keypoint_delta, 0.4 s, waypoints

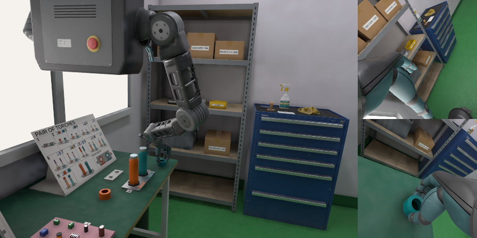R -70 535 1245, 0 100 0, 57 0 82, 39, tips 15 18 124, 24 72 125, 6 73 125, -10 42 57. L -217 -25 1529, -1 100 0, -77 0 -64, 96, tips 15 12 123, 21 -106 124, 4 -106 125, -13 -107 122. Base. Camera 563, 1 22 97, 100 -4 0

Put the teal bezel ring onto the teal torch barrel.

R500423498509501511489501489t503535489i497482495m500482494r500501498 L500500500 B500500500
